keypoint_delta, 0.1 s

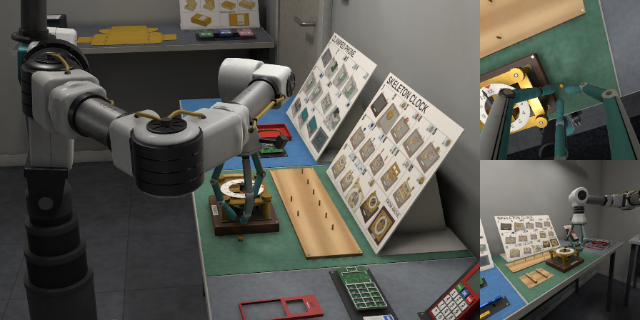R -1 623 1205, 0 100 0, -69 0 -72, 20, tips 0 -17 199, 14 9 199, -14 8 199. Camera 683, 0 38 92, 100 1 0

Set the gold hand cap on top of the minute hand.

R498528492504501496499501501i500500500m500500500
